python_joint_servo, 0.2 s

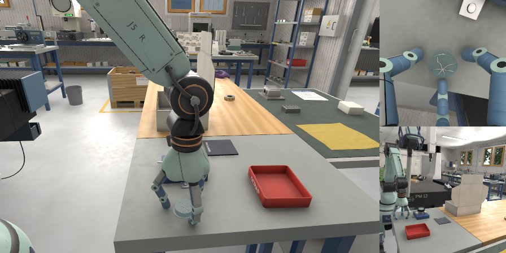R joints -3 10 121 -1 39 22, 374 19 16, 0 0 -100, 94 -33 0, 63, tips 0 -40 147, 34 20 146, -34 20 146. Torso joints 180. Base. Camera 295 -351 376, 20 89 -41, 98 -21 2
arm.servo_j([-0.048, 0.167, 2.107, -0.010, 0.680, 0.390])
arm.gripper.move(0.063)
arm.move_thumb(0.000, -0.040, 0.147)
arm.move_index(0.034, 0.020, 0.146)
arm.move_middle(-0.034, 0.020, 0.146)
torso.move(0.180)
base.move(0.000, 0.000, 0.000)

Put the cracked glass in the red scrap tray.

arm.gripper.move(0.054)
arm.move_thumb(0.000, -0.035, 0.147)
arm.move_index(0.030, 0.018, 0.146)
arm.move_middle(-0.030, 0.018, 0.146)
